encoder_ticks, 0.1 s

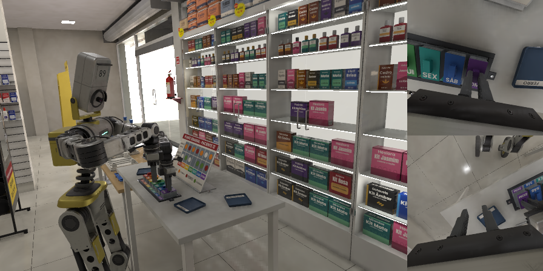R joints 94 54 -87 119 -84 95 50, 379 -201 181, 0 0 -100, -25 97 0, 32. L joints 68 16 -81 96 -111 94 -72, 402 8 48, 0 0 -100, 50 -86 0, 13. Torso joints 475. Base. Camera 624 -1321 589, -2 98 -20, 100 1 -5
3123,2664,1060,3398,1087,3126,2619,32,2822,2230,1122,3138,788,3118,1226,13,475,0,0,2048

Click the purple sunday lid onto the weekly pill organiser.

3122,2663,1059,3394,1087,3126,2616,32,2814,2228,1113,3127,779,3107,1220,8,474,0,0,2048
